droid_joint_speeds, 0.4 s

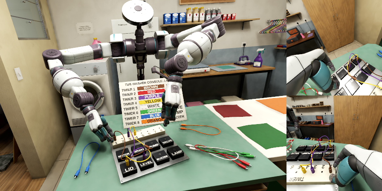R joints 106 62 -114 102 65 -19 69, 735 -248 61, 1 53 -85, 100 -2 0, 14, tips 22 34 153, 23 82 155, 8 55 93. L joints 124 29 -120 90 78 -42 73, 830 19 184, -10 -24 -97, -99 5 9, 21, tips 21 -29 153, 22 -87 155, 8 -55 93. Torso joints 511. Base. Camera 1442 -127 536, -93 8 -35, 11 99 -7

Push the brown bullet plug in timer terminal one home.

[-0.09, -0.04, 0.10, 0.01, -0.20, -0.04, 0.17, 0.89, 0.000, 0.000, 0.000, 0.000, 0.000, 0.000, 0.000, 0.000, 0.000, 0.00, 0.00, 0.00, 0.00, 0.00, 0.00, 0.00, 0.82, 0.000, 0.000, 0.000, 0.000, 0.000, 0.000, 0.000, 0.000, 0.000, 0.000, 0.000, 0.000, 0.000]
